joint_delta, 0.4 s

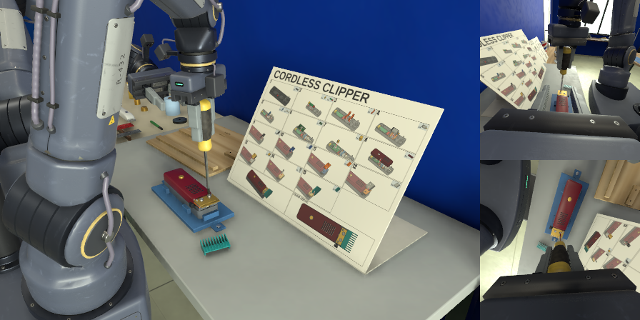R joints -28 15 10 108 -19 71 -68, 342 -58 197, 0 0 -100, 91 41 0, 29. L joints 67 25 61 121 38 60 60, 355 103 215, 0 -97 -26, -100 0 0, 42. Torso joints 532. Base. Camera 17 -665 469, 50 74 -44, 82 -57 -3

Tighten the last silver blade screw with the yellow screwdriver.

R564500576503481506001483 B500500500
